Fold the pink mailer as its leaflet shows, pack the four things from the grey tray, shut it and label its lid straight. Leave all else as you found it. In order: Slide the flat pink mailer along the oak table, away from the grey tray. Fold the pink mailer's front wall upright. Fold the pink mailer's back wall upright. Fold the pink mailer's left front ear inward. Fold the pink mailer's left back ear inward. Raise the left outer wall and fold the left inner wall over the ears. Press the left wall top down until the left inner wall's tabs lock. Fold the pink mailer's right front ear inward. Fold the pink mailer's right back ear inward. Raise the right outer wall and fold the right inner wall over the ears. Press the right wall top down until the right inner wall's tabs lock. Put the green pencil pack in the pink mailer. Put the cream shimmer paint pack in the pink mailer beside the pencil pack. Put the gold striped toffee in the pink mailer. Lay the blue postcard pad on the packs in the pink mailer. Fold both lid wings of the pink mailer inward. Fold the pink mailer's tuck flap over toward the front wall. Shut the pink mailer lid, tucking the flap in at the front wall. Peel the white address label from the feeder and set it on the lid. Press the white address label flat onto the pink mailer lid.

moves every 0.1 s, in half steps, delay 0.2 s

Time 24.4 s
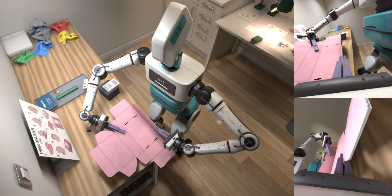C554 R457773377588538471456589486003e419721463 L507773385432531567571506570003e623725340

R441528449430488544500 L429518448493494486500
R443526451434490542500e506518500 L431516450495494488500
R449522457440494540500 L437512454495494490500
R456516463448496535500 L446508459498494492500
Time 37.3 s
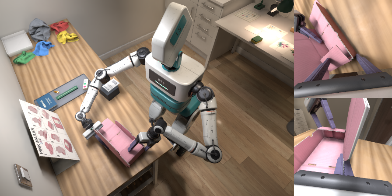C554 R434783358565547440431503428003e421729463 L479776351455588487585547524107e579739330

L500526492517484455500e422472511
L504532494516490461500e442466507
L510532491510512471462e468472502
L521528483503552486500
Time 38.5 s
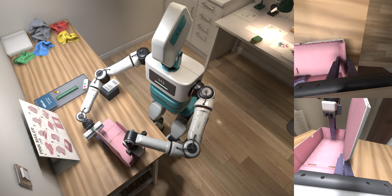C554 R435783357565547440431504428003e422729462 L477785342503600495573494432021e549725331

hold
hold
R504500500498498500523 L502508498498498494496
hold
hold
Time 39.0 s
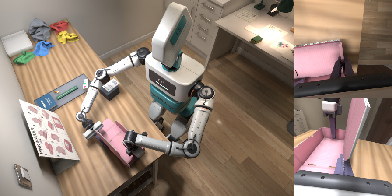C554 R435783357565547440431504428003e421730463 L478785342504600495571494430011e549724331

R502500500
hold
hold
R483500513
R452496543e491488523
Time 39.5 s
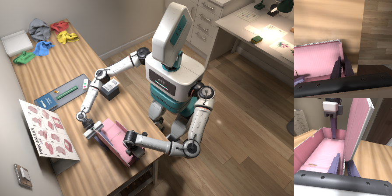C554 R435783358565547440431503427026e421730463 L478785342504600495571494430011e549724331

R426492572
R413488585
R429480592
R470462596
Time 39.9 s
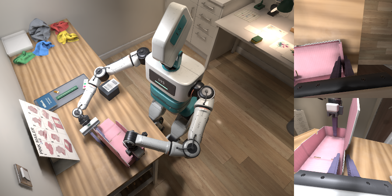C554 R426782366565547440431503428026e420728467 L478785342504600495571494430011e549724331

R507450590502504500474
R532452570504512502500
R545456555504516502500
R557456543502520502500
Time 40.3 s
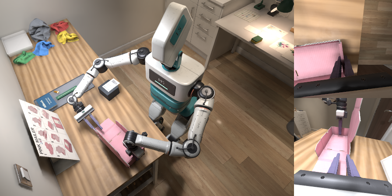C554 R417776384565547440431503428026e416723487 L478785342504600495571494430011e549724331

R576458524502524502500e524462599
R590460503504526502500e522464573
R592476471504528502500e510476527
R585492441504528502500e491476481
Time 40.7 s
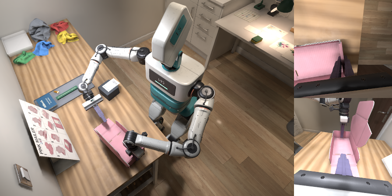C554 R430765396552550431419503442000e419715512 L478785342504600495571494430011e549724331

R568496438502522500500e481474457
R546496457500514500500e488472461
R528500472500510500500e490470467
R525502475502510500500
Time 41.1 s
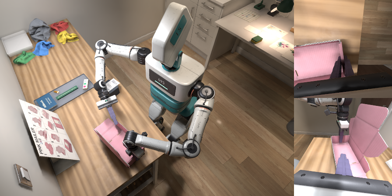C554 R448762387536553423409502459000e419709511 L478785342504600495571494430011e549724331

R525502475502510500500
R525500477502508500500
R527502478502508500500
R532502472502510500500
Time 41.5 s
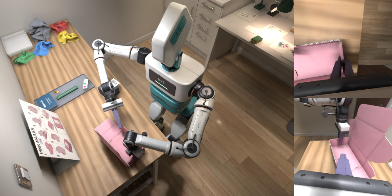C554 R454762381530554421406502466000e417701503 L478785342504600495571494430011e549724331

R542502457502516502500
R549500447502520502500
R555498441502522502500
R566502426502526504500
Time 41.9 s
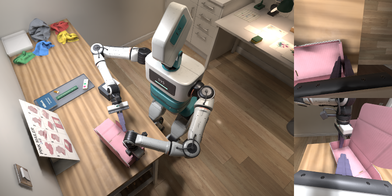C554 R462762374523556420404502473000e415706494 L478785342504600495571494430011e549724331

R573506412502528504500e531552338
R563512412500520500500e542538359
R546520425e538522404
R522528459e523520455
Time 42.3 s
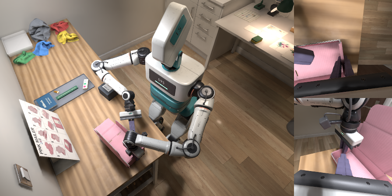C554 R477763358507558419400500491000e418719466 L478785342504600495571494430011e549724331

R505532488
R496532502
R496528506
R496536508
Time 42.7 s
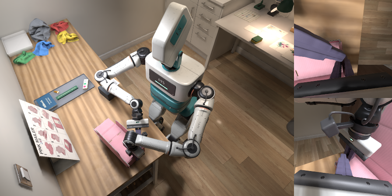C554 R484767348505557418400501495000e424724453 L478785342504600495571494430011e549724331

R497546512
R497546512 L504506500
hold
R494544506
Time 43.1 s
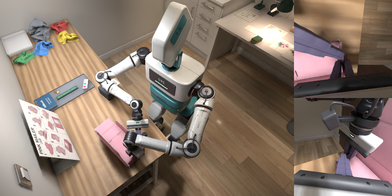C554 R484769349505554416400500494000e424728455 L478786342504600495571494430012e549724331

hold
hold
R484492527512500501500e485460511
R469448554514494503540e466420542
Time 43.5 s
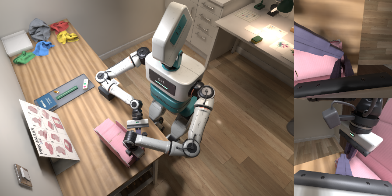C554 R484769349505553415400501494000e424729456 L478786342504600495571494430012e549724331

R459436583510478505540e456408597
R454458607510464505540e460408643
R456482607510462503540e479422646 Le490500505
R463496592508466502540e497432622 Le490500505
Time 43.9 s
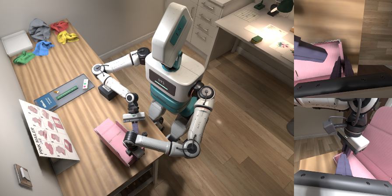C554 R478761360510558419401499487000e418717467 L478786342504600495571494430011e549725331

R467504584506470502528e508438606 L504506498498498494500
R467506578504474502500 L504504498500498498500
R466506572504476500500 L504504498504498502500
R468508570506474500500e517526581 L502504498506498504490
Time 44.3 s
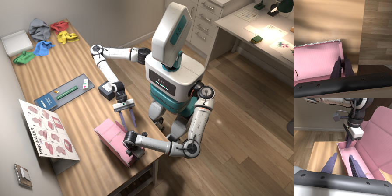C554 R470760381528563427407498462051e416702494 L478786342503600496571494430011e549725331

R462520576506470502500e520550575 L502504498504498502500
R451544589506464504500e522546565
R445562593506464504500 L500504500502498500500
R443574589504472502500
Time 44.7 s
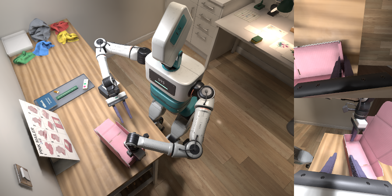C554 R462762397541565437417499445051e419706512 L478786342500600499572500430009e552725330

R448578573504482502500
R467568544
R494548504498498498500
R526522462491500490500
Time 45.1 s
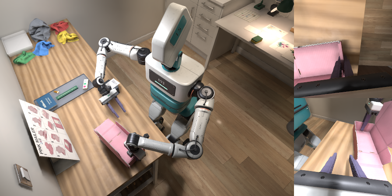C554 R451775414552568448429500430051e424712522 L478786342500600500572500430009e552726330

R526506436487500487500
R494500426485500485500
R470500426485500485500
R476500427487500489500
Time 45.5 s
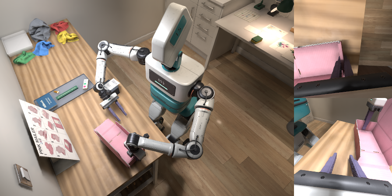C554 R453784410557561446431501428051e421716517 L478786342499600500572500430009e552726330

R500500430490502493500
R526500436e491512452
R543500445500500500489e491502454
R547500451e494502458
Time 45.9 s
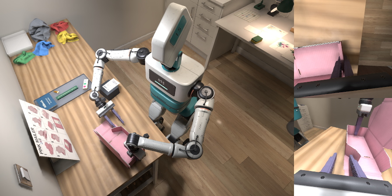C554 R449784394563550440431500428051e418723504 L478786341500600500572500431009e552726330

R538502464500500500462e496504470
R517500483e497498484
Re500500498
R500500500
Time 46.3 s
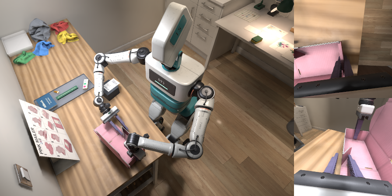C554 R458784384563550440431500428028e417723495 L478786341500600500572500430009e552725330

R496502504500500500537
R487500513
R472500528
R453500545
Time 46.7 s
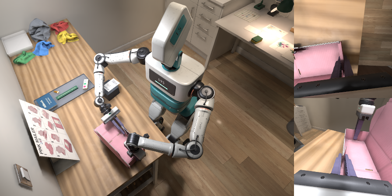C554 R458784384563550440431500428013e417723494 L478786341500600500572500430009e552725330

R437502560
R430500568
R443500557
R472500528
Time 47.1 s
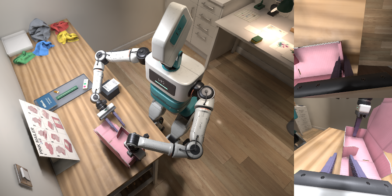C554 R449784393562550440431500428050e418723503 L478786342499600500572500430009e552726330

hold
hold
hold
R455500493e493496478
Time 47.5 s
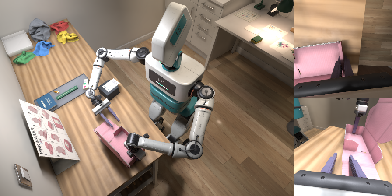C554 R441783401563550440431500428050e419722508 L478786342499600500572500431009e552726330

R411498479500502500500
R391498444500516500500
R386500409500530500500
R387504386500532500500
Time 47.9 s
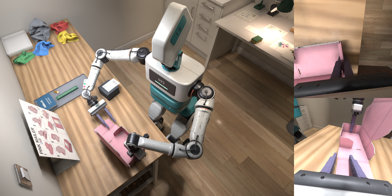C554 R431783398562550440430500428050e418722503 L478786342499600500572500431009e552726330

R391504380500530500500e499512380
R446504399500522502500e503506412
R518502427
R554502465500496502500
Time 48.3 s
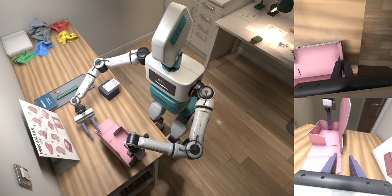C554 R408783376549549428417501444050e417726481 L478786342500600500572500431009e552726330

R554500501500484500500
R557500515500476500500
R565500510500472500500
R568502490500476500500
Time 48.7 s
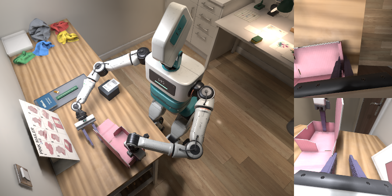C554 R415784368550550429418500442050e418726477 L478786342500600500572500430009e552726330

R562502470500482500491
R556502459500488500500
R547500455500496500463
R530498466
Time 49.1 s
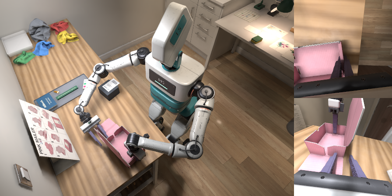C554 R428784366561550439429500429050e419727472 L478786342500600500572500430009e552726330

hold
R500500498
R502502502500500498536
R496502506
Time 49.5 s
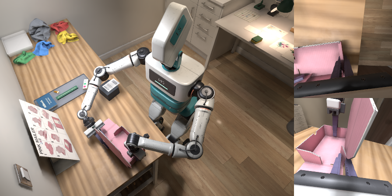C554 R435783360562550440431500428014e420727467 L478786342500600500571500430009e552726330

R487500515
R466500534e493490518
R443500553
R434500564
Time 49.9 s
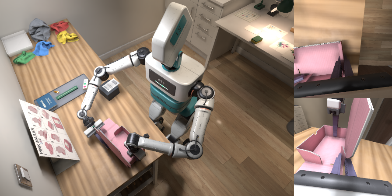C554 R434784361563550440431500428021e420728467 L478786342500600500571500430009e552726330

R428502570500500500540
R420496575502500502540
R415488581504500504527
R431488594504500504500
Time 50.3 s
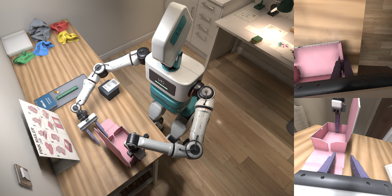C554 R420784374562550440431500428070e418727474 L478786342500600500572500430009e552726330

R462496608504498504500
R505504612504498504500e496476606 L502504500504500502500
R546510603504500504500 L502504500508500508500
R568514600504500504500 L502504500513498509500
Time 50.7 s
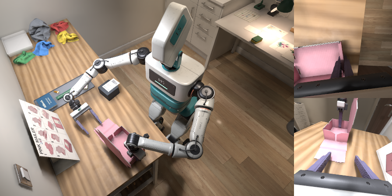C554 R406782395561553441431500428097e416724484 L478786342500600500572500430009e552726330

R574516600504500504500 L502504500513498511500
R556512575504498502500 L502504500511498509500
R528504532 L502504500
R506502504
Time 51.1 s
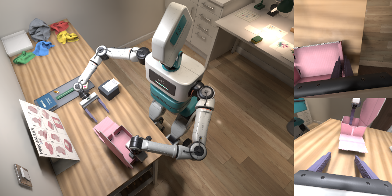C554 R418784418559557442430499428097e420719513 L478786341492599507571510431009e558727329

hold
hold
hold
R496502460500500500460
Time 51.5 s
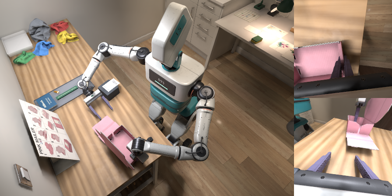C554 R422785422559557443431500428097e422718517 L478786341490599509571513431009e559728328

R494502426500500500460
R508500431500500500460
R522496459496496504500e493496478 L500504500500500498500
R519484477477474525462 L500504500496500494500
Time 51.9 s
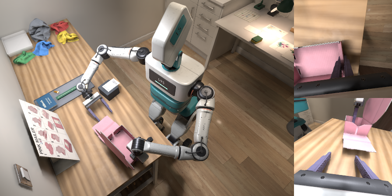C554 R421785414560557444431500428097e420720510 L478786341490599509571513431009e559728328

R509470483457450549500 L500504500491500488500
R502458470446436561500 L498504502489500487500
R503450450444432565500 L498504502489498489500
R510452427444432565500 L500504502494498492500
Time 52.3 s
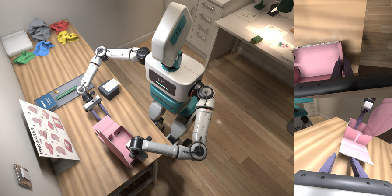C554 R425782407559559445449476418057e418719507 L478786341494600505572508431009e556727329

R525458414444432563500e486492437 L500504500
R551470407447436559500
R573480408455446553500
R570494428478468535500
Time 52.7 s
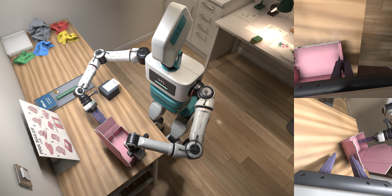C554 R427772393557565449515431429056e416718497 L478786342500600500573500431009e552725330

R551506451503488522500
R536518470530498530500
R525528481549500549497e508424391 Le492500502
R510540491555502557500e522420370
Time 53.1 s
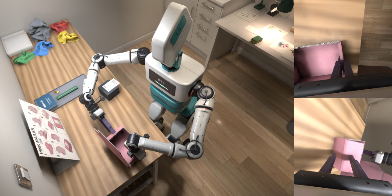C554 R440770378550572452552430451056e415717484 L478786341499600500572501430009e553726330

R500548498553504555496e538436370
R494556502543502544500
R494560504532502532500
R485548515526502527472
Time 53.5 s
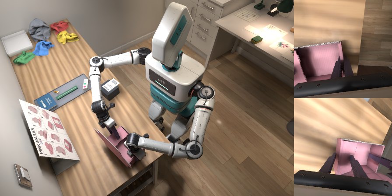C554 R444776375522595479569470435057e420702459 L478786341500600500572500431009e552725330

R475524523521500523460
R481506517513500513475
R485508513
hold
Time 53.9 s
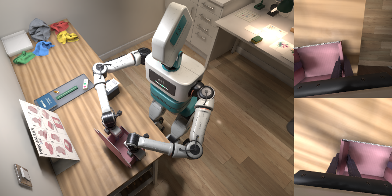C554 R442785376497600503572504431030e427700446 L478786342500600500572500431009e552725330

hold
hold
hold
hold
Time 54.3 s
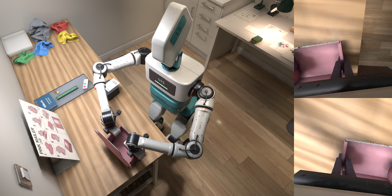C554 R440785378496600504572505431011e426700446 L478786342500600500572500431009e552725330

L500502498
hold
hold
hold
hold
